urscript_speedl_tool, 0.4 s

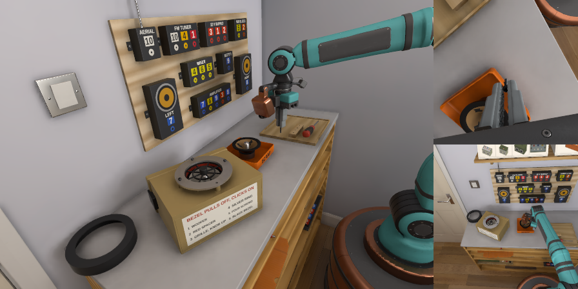R 205 348 797, 0 100 1, 54 0 -84, 7. Camera 1301, -5 46 89, 99 10 0

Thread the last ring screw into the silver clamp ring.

speedl(in_tool([-0.219, 0.052, -0.059, 0.01, -0.01, -1.32]), a=5)
rq_move(254)
